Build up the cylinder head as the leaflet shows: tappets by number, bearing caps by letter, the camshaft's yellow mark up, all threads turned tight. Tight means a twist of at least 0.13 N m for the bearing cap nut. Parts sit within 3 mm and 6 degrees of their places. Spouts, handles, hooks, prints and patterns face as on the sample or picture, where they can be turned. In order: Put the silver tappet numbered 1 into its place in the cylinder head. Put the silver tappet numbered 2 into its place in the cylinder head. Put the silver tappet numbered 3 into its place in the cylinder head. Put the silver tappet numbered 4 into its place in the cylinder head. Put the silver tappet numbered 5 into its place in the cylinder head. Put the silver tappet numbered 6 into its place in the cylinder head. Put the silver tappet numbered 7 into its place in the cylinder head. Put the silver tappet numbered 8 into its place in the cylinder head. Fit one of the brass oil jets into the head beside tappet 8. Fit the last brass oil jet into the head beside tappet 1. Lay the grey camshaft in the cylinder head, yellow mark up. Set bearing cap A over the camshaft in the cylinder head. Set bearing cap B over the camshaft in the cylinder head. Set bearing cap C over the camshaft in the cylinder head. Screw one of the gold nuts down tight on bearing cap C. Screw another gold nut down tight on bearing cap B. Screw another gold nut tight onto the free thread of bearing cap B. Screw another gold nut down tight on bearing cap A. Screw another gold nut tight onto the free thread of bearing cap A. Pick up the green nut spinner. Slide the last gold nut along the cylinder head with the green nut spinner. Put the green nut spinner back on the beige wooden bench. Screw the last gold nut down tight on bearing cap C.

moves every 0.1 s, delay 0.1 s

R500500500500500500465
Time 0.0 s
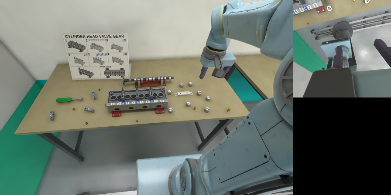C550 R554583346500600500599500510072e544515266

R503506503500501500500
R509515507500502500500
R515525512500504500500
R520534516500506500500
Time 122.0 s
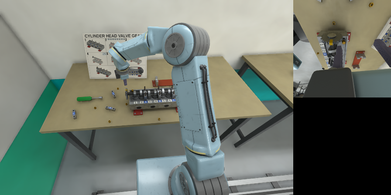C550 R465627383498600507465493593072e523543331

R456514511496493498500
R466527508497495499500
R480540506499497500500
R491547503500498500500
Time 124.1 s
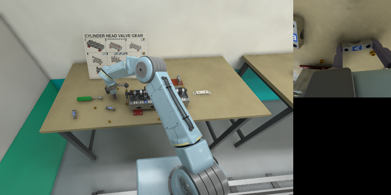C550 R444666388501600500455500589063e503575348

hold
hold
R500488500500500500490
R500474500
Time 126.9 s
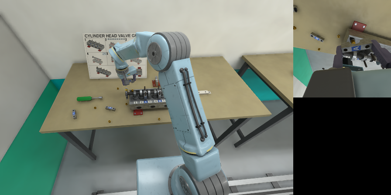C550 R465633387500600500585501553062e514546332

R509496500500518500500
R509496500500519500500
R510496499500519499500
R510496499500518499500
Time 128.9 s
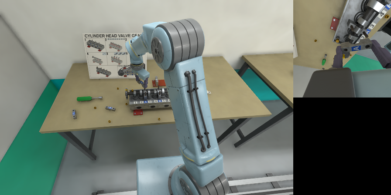C550 R486625386499600500564501424062e516536319

R510496499500518500500
R509497499500518500500
R509497499500518500500
R509499500500518500500
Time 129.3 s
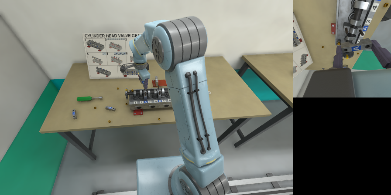C550 R490623386499600501541501409062e516534317

R509502500500517500500
R508506499500515500500
R506513499500511500500
R503518500500507500500
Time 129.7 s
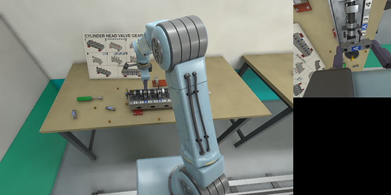C550 R494624385500600501516501401062e516534316

R501513501
R500504500
hold
hold
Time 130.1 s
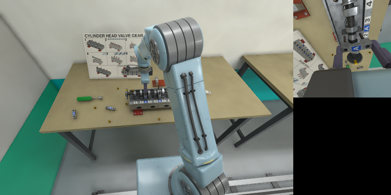C550 R495629385500600501509501400062e515535318

hold
R500501500
R500504500
R499506500
R499506500
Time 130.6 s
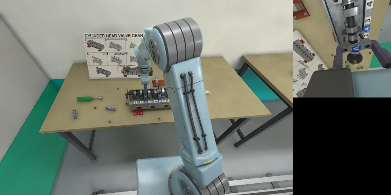C550 R495630385500600501509501400062e515536318

R500505500
R500505500
R500506500
R500506500
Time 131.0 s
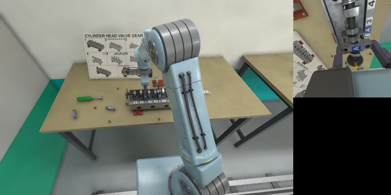C550 R495633385500600501509501400062e514536319

R500505500
R500505500
R500505500
R500506500
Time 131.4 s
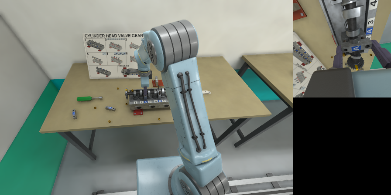C550 R495635385500600501509501400062e514537320

R500506500
R500506500
R500505500
R500505500
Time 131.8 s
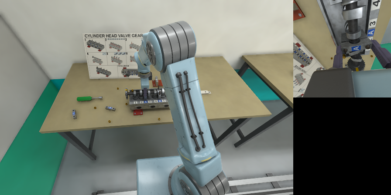C550 R495638385500600501509501400062e513538321

R500504500
hold
hold
R500500500
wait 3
R500500500500500500510
R500500500500500500506
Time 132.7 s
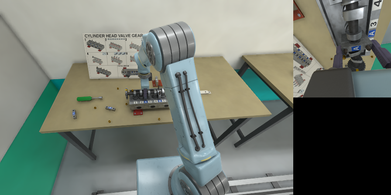C550 R495639385500600501509501400062e513539322

hold
hold
R500497500
R500491501
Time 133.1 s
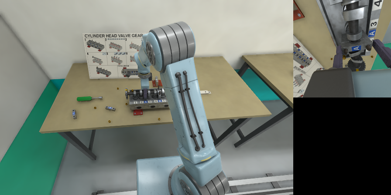C550 R495639385500600501510501400068e513539322

R497483500500498500500
R489475498500494500500
R480476495500489500503
R472487492500484500500
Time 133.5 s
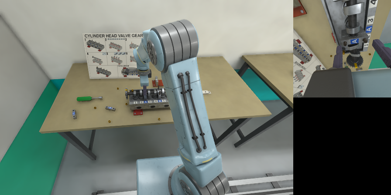C550 R493632385499600501514501401068e514537319

R467496491500482500500
R467501490500482500500
R466502490500481500500
R467501491500481500500
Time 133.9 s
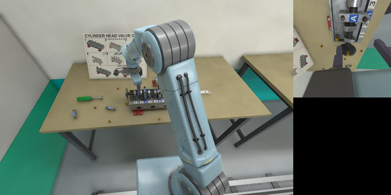C550 R479628381499600501538501408071e510536317

R466501491500481500500
R467501491500482500500
R467502490500482500500
R467501490500481500500
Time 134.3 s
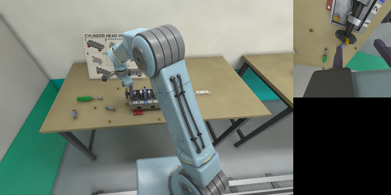C550 R465629377499600500563501423071e505539317

R466502490500481500500
R466502491500482500500
R467502491500482500500
R467505491500481500500
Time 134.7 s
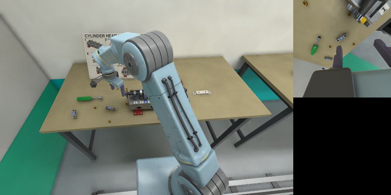C550 R450629372500600500582500443071e499542317

R467512491500482500500
R470525491500484500500
R476537493500487501500
R487547497500492501500
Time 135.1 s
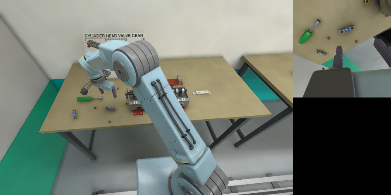C550 R436635368500600500595500468071e491549319

R496548499500497500500
R499539499
R500525500
R501512500
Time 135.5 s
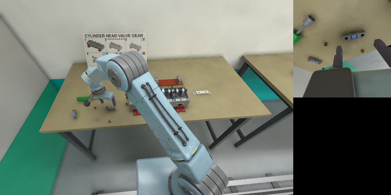C550 R432655367499600500597500475071e485558324

hold
R500500500
hold
hold
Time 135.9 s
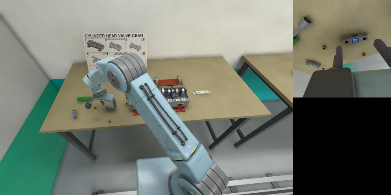C550 R432658367499600500597501475071e484560325

hold
R500507500
R500515500
R500517499
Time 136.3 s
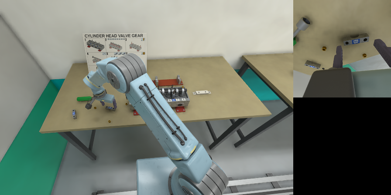C550 R432660367499600500597501475071e484561325

R501514499
R501509500
R502504500500500500484
R502501500
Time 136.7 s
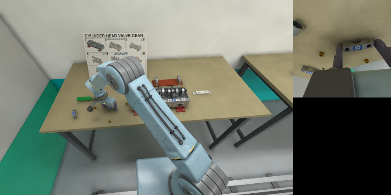C550 R432665367499600500597501475071e483564326

hold
hold
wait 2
R500500499500500500490
hold
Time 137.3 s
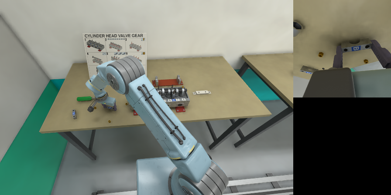C550 R433665367499600500597501475062e483564326

hold
hold
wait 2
R500488500
R500474500
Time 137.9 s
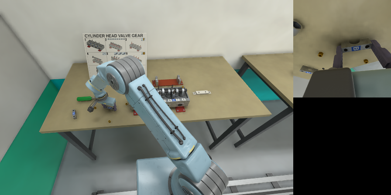C550 R433665367499600500597501475062e483563326

R500460500e512480493
R501452500
R502446501500499500500
R504447500500497500500
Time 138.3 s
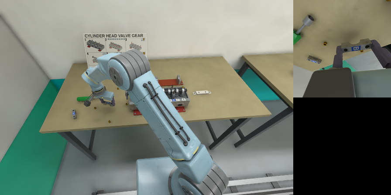C550 R433649367499600500597501475062e488555323

R513455500499491500500
R522465501499485500500
R527479502500483500500
R528489501500482500500
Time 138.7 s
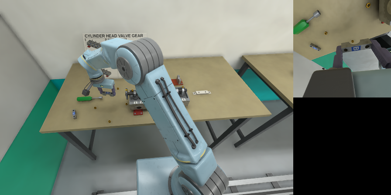C550 R438629367499600499599501488062e496545319

R528495501500481500500
R529498502500481499500
R529500501500482499500
R529500501500482500500
